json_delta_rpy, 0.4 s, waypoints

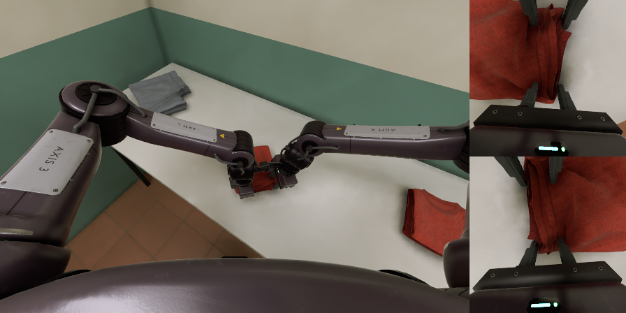R 453 -155 17, 11 15 -98, 97 20 14, 40. L 423 -38 18, 16 -9 -98, -97 -20 -14, 39. Base. Head 0 54. Camera 127 -1 641, 58 0 -81, 0 -100 0

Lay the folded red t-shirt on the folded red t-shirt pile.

{"right": {"position": {"x": 6.5, "y": 0.9, "z": -1.6}, "rotation": {"roll": 0.1, "pitch": -1.7, "yaw": 0.0}, "grip": 0.27}, "left": {"position": {"x": 5.2, "y": 1.4, "z": -1.8}, "rotation": {"roll": 0.1, "pitch": -1.4, "yaw": 0.0}, "grip": 0.27}, "base": {"forward": 0.1, "left": 0.0, "turn_left": 0.0}, "head": {"pan": 0.0, "tilt": -0.1}}
